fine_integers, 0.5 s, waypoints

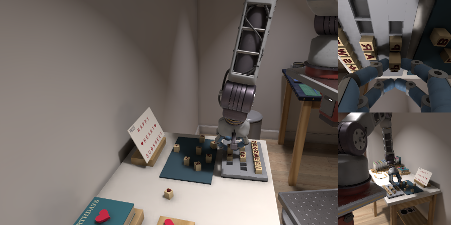R 596 162 59, -9 -50 -86, 98 -20 1, 13, tips 19 -14 146, 18 15 146, -18 6 143, -18 -7 143. Base. Camera 800 862 491, 0 -92 -40, -100 3 -6
59564,16219,5869,21267,17206,-5712,1315,1852,-1379,14641,1842,1536,14584,-1842,636,14300,-1842,-651,14288,0,0,0

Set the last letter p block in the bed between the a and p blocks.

59630,16230,4136,21268,17208,-5694,1,1852,-562,14264,1842,325,14098,-1842,353,14120,-1842,-327,14128,-21,10,0
